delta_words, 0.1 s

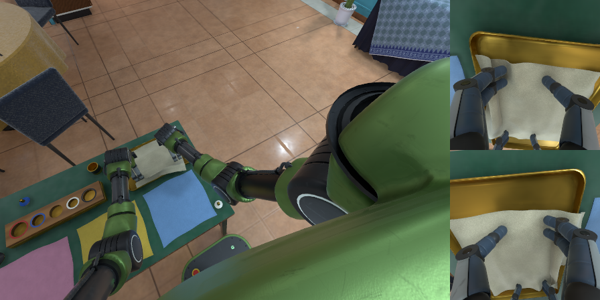R -254 879 492, 3 100 -4, 52 -5 -85, 59, tips 0 -39 145, 12 38 146, -12 38 146. L -417 880 390, 3 100 -5, -52 6 85, 57, tips 0 37 145, 12 -37 147, -12 -37 147. Base. Head -32 60. Camera 902, 0 87 50, 100 0 0

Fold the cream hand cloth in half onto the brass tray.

R down 1 away 1 tipaway 0 open 1t500500500i500500500m500500500 L left 1 down 3 away 2 tipaway 0 open 5t500504501i500499500m500499500 B500500500 E501500
